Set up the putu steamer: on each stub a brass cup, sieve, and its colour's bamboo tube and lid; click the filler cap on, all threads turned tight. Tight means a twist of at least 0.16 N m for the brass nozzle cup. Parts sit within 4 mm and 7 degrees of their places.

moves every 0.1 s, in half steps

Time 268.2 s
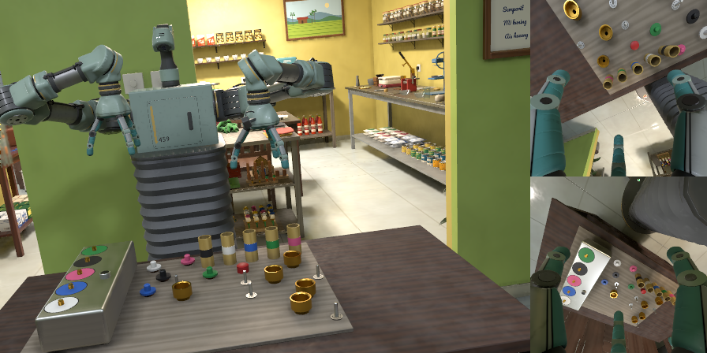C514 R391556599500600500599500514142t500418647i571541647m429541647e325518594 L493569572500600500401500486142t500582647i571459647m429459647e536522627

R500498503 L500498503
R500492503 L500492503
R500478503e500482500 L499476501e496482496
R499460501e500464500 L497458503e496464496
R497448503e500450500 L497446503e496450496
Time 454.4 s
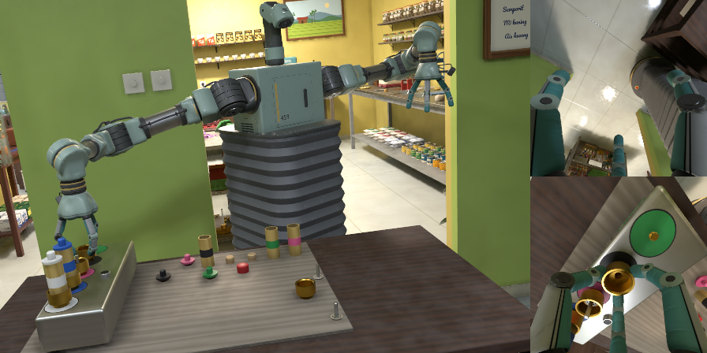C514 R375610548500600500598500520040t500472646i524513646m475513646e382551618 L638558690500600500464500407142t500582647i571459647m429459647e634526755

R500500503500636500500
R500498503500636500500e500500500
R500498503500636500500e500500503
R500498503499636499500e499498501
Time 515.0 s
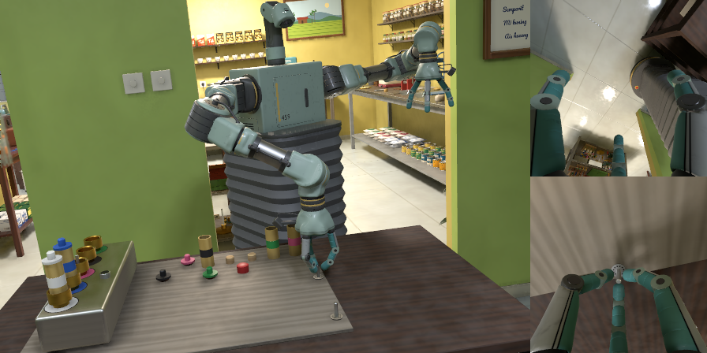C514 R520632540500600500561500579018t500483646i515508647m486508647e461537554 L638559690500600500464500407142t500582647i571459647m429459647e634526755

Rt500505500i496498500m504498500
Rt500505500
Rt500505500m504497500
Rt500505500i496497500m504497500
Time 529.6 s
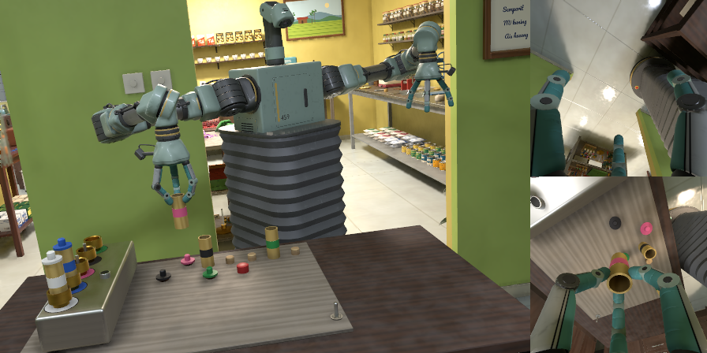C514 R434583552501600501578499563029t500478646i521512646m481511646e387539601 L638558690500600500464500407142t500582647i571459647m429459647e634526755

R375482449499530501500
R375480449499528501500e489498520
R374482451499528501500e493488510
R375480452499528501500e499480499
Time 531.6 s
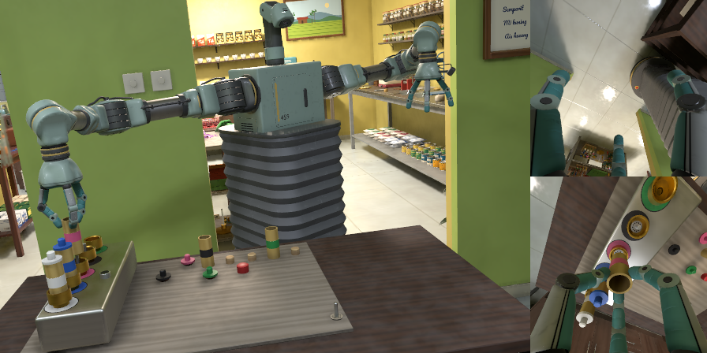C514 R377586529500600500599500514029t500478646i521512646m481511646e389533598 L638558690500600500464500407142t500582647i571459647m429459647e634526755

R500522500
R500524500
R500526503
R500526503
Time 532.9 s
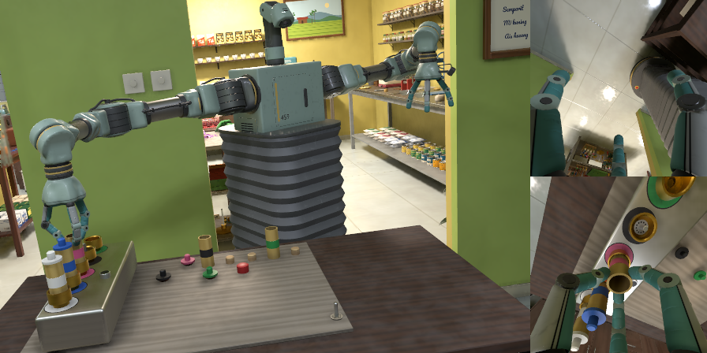C514 R377596529500600500599500514029t500478646i521512646m481511646e389535598 L638558690500600500464500407142t500582647i571459647m429459647e634526755

R500482503500502500500t500499500i501500500m499500500
R502464504500496500500t500498500i502501500m498501500
R512450511500490500500t500497500i502502500m497502500
R528446520500486500500t500496500i503502500m497502500
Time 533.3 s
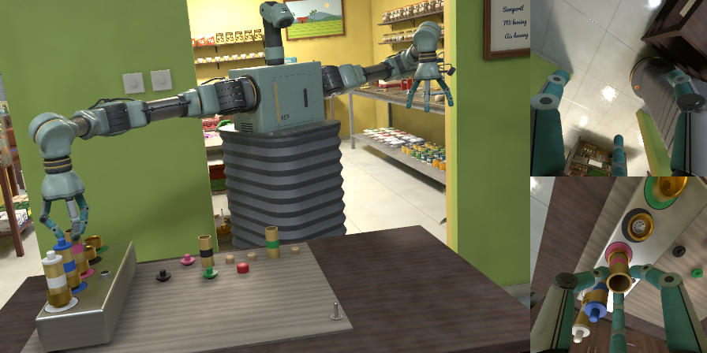C514 R377591529500600500599500515034t500475646i523513646m479512647e389534598 L638558690500600500464500407142t500582647i571459647m429459647e634526755

R554462539500482500500t500488500i510506500m489506500
R578482554500478500500i508505500m490506500e475516548
R594502566500476500500t500492500i506504500
R602514570500474500500
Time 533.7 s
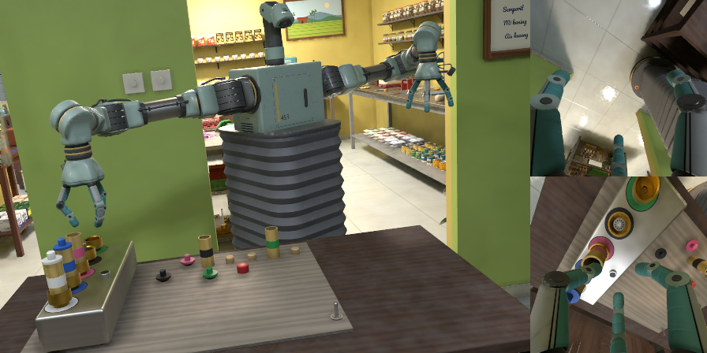C514 R389587537500600500596500527056t500464647i531518647m469518647e384536607 L638558690500600500464500407142t500582647i571459647m429459647e634526755

R603522571501474499500
R603526571501474499500e488522533
R603530571501476499500e492526526
R604530570500476497500
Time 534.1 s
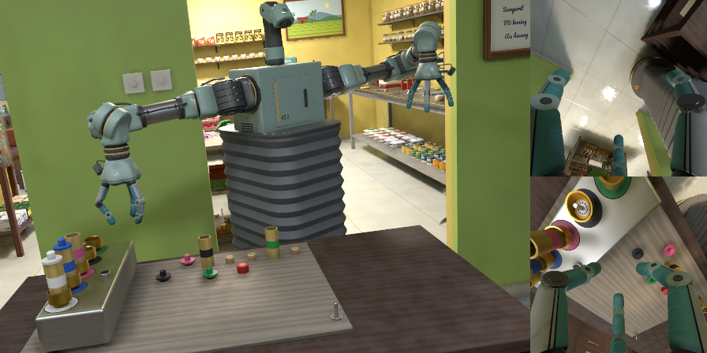C514 R407592549499600500591501542058t500463647i532519647m468518647e382540614 L638558690500600500464500407142t500582647i571459647m429459647e634526755

R604532570500474497500
R602532570501474499500
R600534569501474499500e505512491
R600536569501476499500e507514484
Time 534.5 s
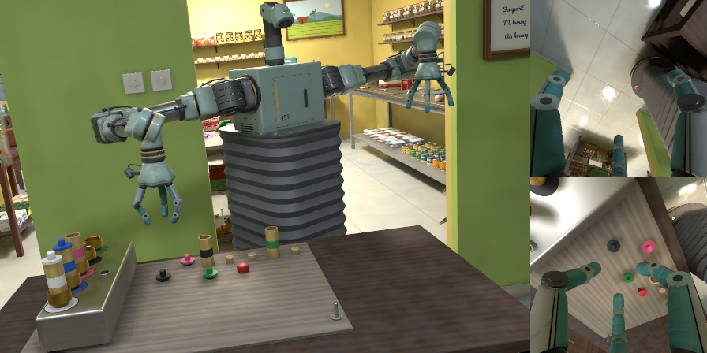C514 R426598561499600500583501555058t500463647i532519647m468518647e381542615 L638558690500600500464500407142t500582647i571459647m429459647e634526755

R597540566500476497500e510512477
R591544563500474497500e514512470
R577548552500474497500
R558548540501476499500
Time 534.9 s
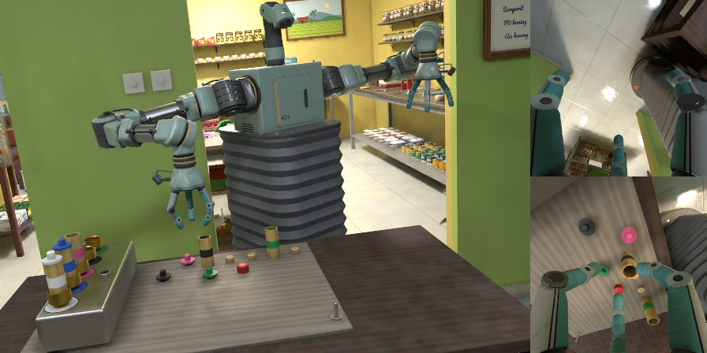C514 R442606572500600500574500568058t500463647i532519647m468518647e384544610 L638558690500600500464500407142t500582647i571459647m429459647e634526755

R533544526500480500500e513486468
R515534514500486500500e506480479
R503520506e505490488
R500508503e503496494
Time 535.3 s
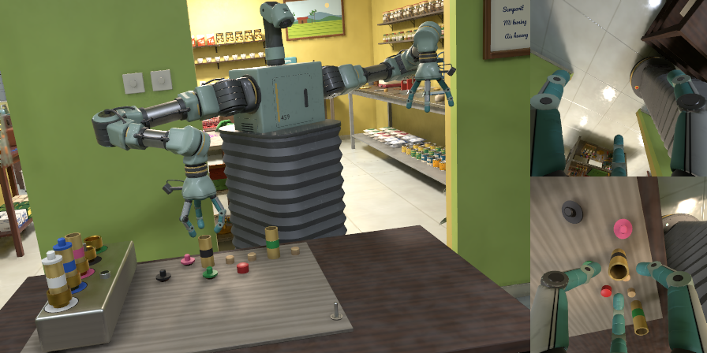C514 R447613575499600500567500574058t500463647i532519647m468518647e385542606 L638558690500600500464500407142t500582647i571459647m429459647e634526755

hold
hold
hold
R497508500t500504500i496498500m504498500
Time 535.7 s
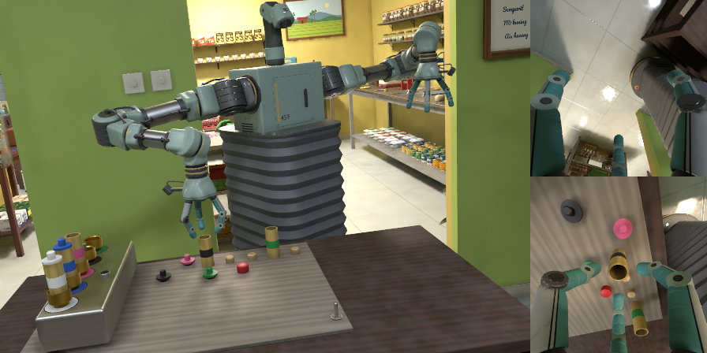C514 R447613575500600500567500574058t500463647i532519647m468518647e385542606 L638558690500600500464500407142t500582647i571459647m429459647e634526755

R494520500t500505500i496497500m505497500e503494494
R494528500t500505500i496497500m505497500e505488488
R497530500t500505500i496497500m505497500e505480483
R499526501t500505500i496498500m505497500e508484483
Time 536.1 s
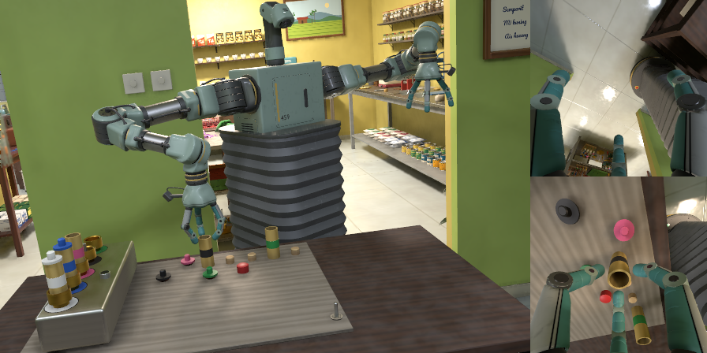C514 R446619575500600500567500574045t500470647i527515647m474515647e386540604 L638558690500600500464500407142t500582647i571459647m429459647e634526755

R499520501t500505500i496498500m505497500e508490486
Rt500505500i496498500m505497500e505494491
R499502501t500505500i496498500m505497500
Rt500505500i496498500m505497500
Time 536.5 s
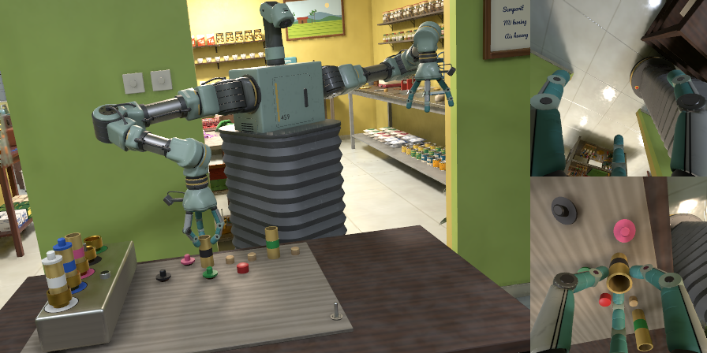C514 R446621575500600500567500574033t500476647i523513647m479512647e386538603 L638558690500600500464500407142t500582647i571459647m429459647e634526755

Rt500505500i496497500m505497500
Rt500502499i497498499m504498498
Rt500507497i490494496m510494495
Rt500512494i484491492m516491491
Rt500513494i483491491m517490491
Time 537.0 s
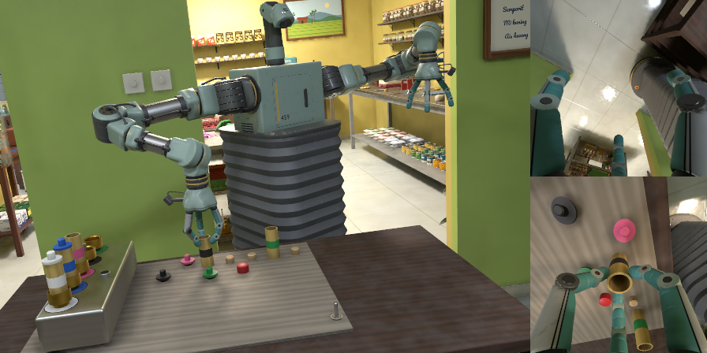C514 R446621575500600500567500574030t500477646i521512647m481511647e386538603 L638558690500600500464500407142t500582647i571459647m429459647e634526755

R500498503
Ri484491492
hold
hold
R499480501
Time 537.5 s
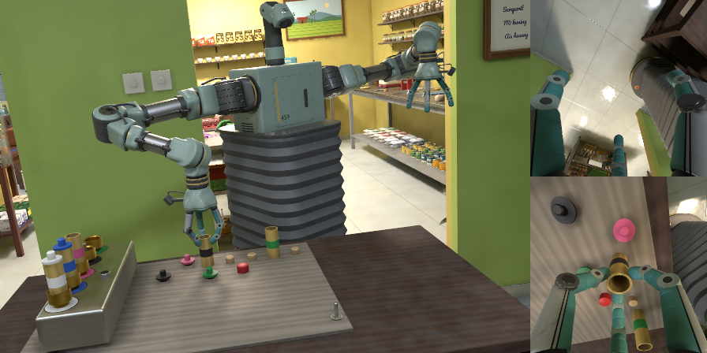C514 R447621575500600500567500574029t500478646i521512646m481511646e387538603 L638558690500600500464500407142t500582647i571459647m429459647e634526755

R496460499500502500500
R480436495500508500500
R460424487500516500500
R433420478500524500500
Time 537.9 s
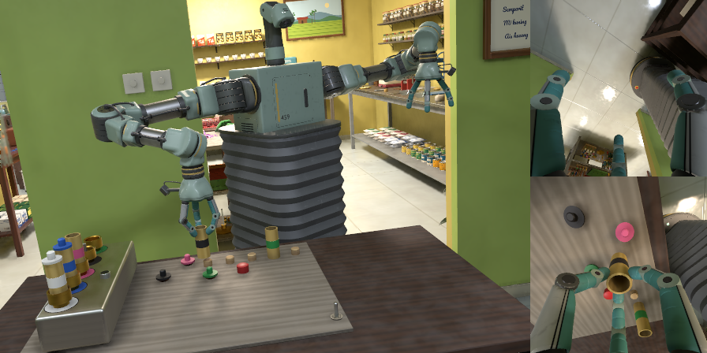C514 R444612574500600500570500572029t500478646i521512646m481510646e384538608 L638558690500600500464500407142t500582647i571459647m429459647e634526755

R410424471500528500500
R394432464500530500500e476500567
R388438462500530500500
R387442460500530500500
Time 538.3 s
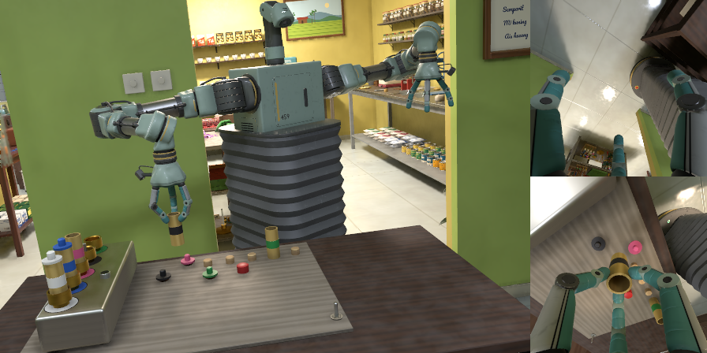C514 R427599567500600500581500558029t500478646i521512646m481510646e380538620 L638558690500600500464500407142t500582647i571459647m429459647e634525755

R387446460500530500500
R387448460500530500500e494482519
R387448460499530501500e496482510
R384448460499530501500e499480501
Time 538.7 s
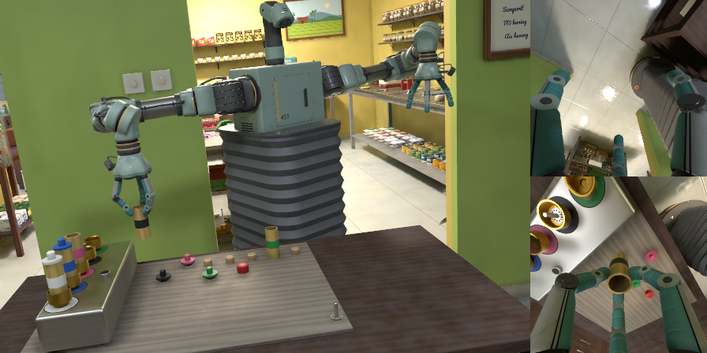C514 R407590560501600500591499542029t500478646i521512646m481510646e378534624 L638559690500600500464500407142t500582647i571459647m429459647e634526755

R384450460500532503500e500476492
R384456460501532501500
R388464462500530500500
R401478465499530501500
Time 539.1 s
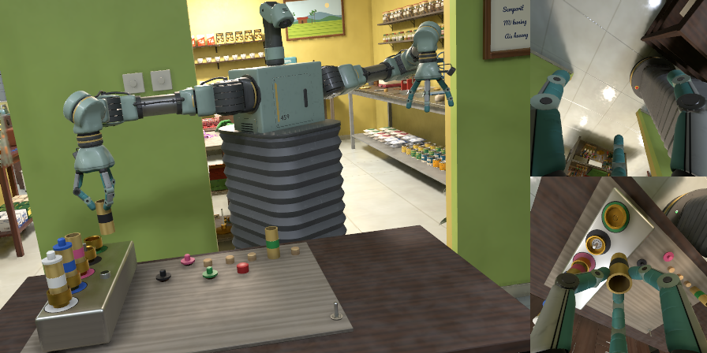C514 R389583554501600501597499526029t500478646i521512646m481510646e379530622 L638558690500600500464500407142t500582647i571459647m429459647e634526755

R418496473499530501500
R447512484500524503500
R473520491499516501500
R491516497499508501500
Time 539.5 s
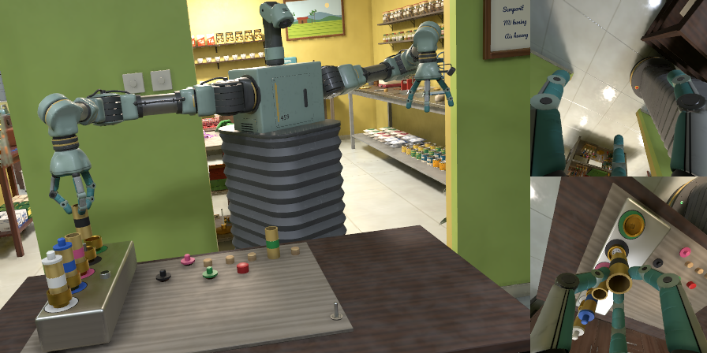C514 R375584549501600501600499509029t500478646i521512646m481510646e380529618 L638558690500600500464500407142t500582647i571459647m429459647e634526755

R499508501
hold
hold
hold
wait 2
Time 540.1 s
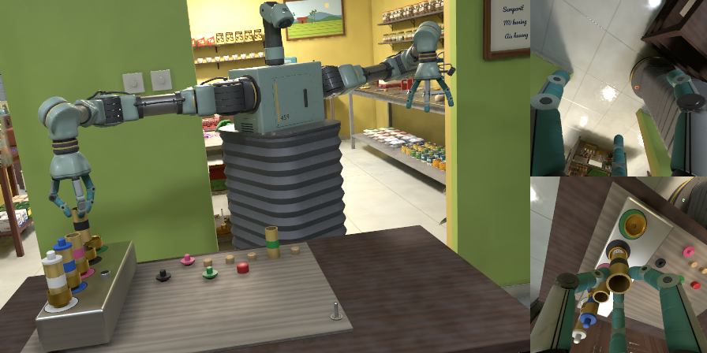C514 R375585548500600500600500507029t500478646i521512646m481510646e380530618 L638558690500600500464500407142t500582647i571459647m429459647e634526755

R500496503
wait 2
R497504503
R496514502i485490493m517492492
R496522502e500516500
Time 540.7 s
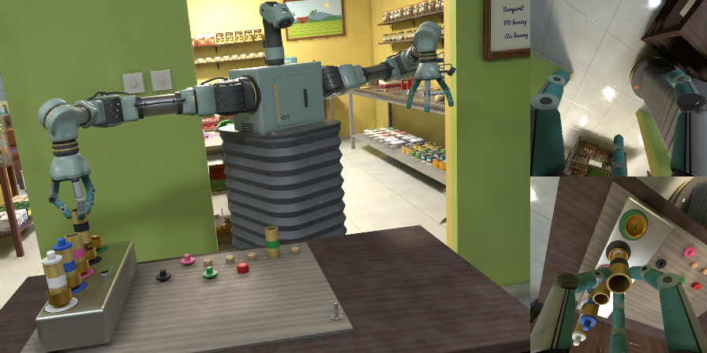C514 R374587548500600500600500507029t500478646i521512646m481511646e380530618 L638558690500600500464500407142t500582647i571459647m429459647e634526755

R499526501e501520499
R499528501
R500526503
R500524503
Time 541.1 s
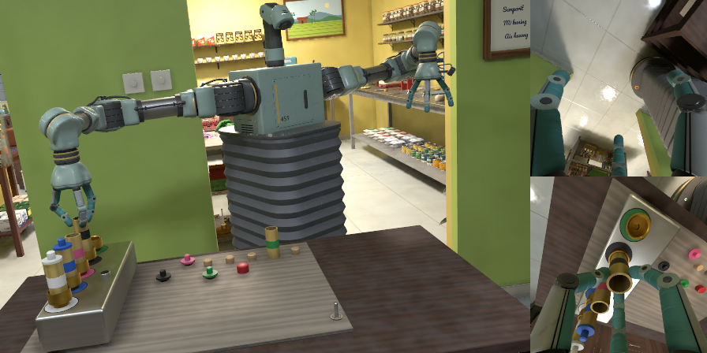C514 R374591548500600500600500507029t500478646i521512646m482511646e380533618 L638558690500600500464500407142t500582647i571459647m429459647e634527755

R500524503
R500518503
R500514503
hold
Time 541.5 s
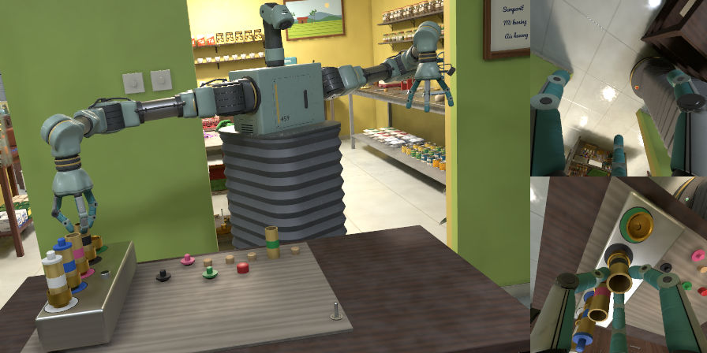C514 R374595548500600500600500507029t500478646i521512646m482511646e380535618 L638558690500600500464500407142t500582647i571459647m429459647e634526755

Ri484491492m515490492
hold
hold
R499498501500504500500t500506498i492495497m508495497
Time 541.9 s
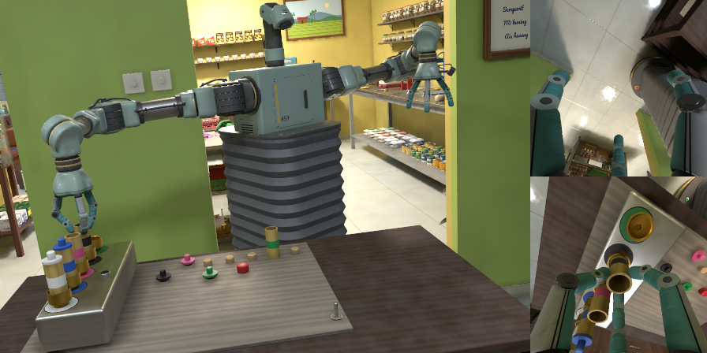C514 R374596548500600500600500507029t500478646i521512646m481511646e380535618 L638558690500600500464500407142t500582647i571459647m429459647e634526755

R499494501500506500500t500501500i500499500m501500500
R500480503500502500500t500499500i502501500m499501500
R502462504500496500500t500498500i502501500m498502500
R509444508500490500500t500496499i503502499m497502499
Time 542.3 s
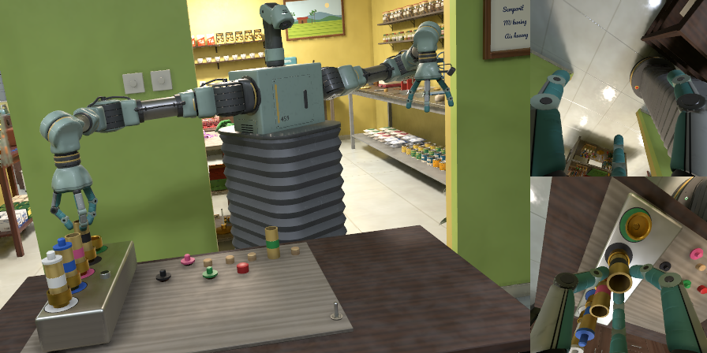C514 R375592548500600500600500507034t500475646i524513647m479512647e380534618 L638558690500600500464500407142t500582647i571459647m429459647e634526755

R522436515500488500500t500494500i504503500m494504500
R549456529500484500500i503502500m495503500e491490524
R574486544500480500500m496502500e489504536
R592518553500478500500e492520541
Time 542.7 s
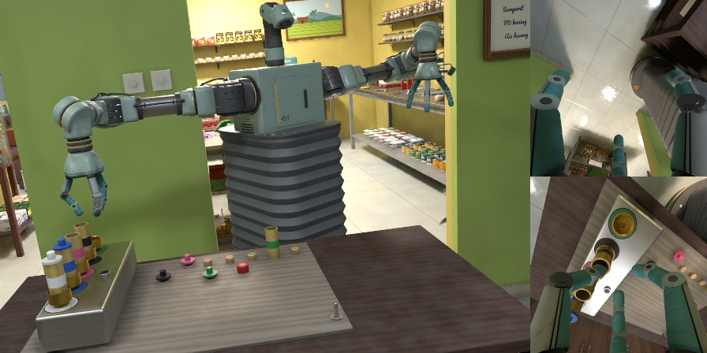C514 R382586552500600500599500516044t500470646i526515646m475515647e378531622 L638558690500600500464500407142t500582647i571459647m429459647e634526755

R598540559500478500500e491526539
R601552559500478500500e494532533
R601560559501478499500e495536528
R600562557500476497500e499536518
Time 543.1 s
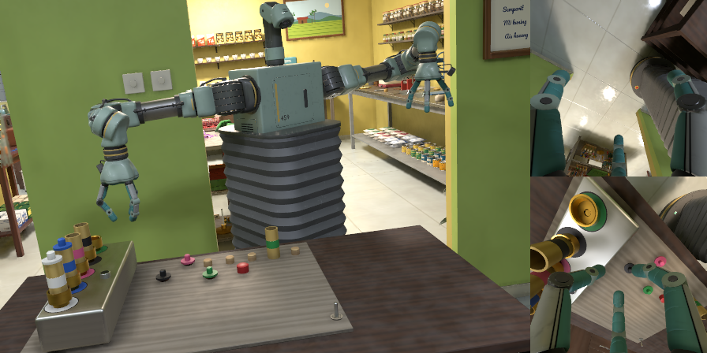C514 R402596564499600500595501531045t500470646i527515646m474515647e377536629 L638558690500600500464500407142t500582647i571459647m429459647e634526755

R600564557500476497500e502534510
R597568557501478499500e502532504
R594570557501478499500e504532496
R590572553501478499500
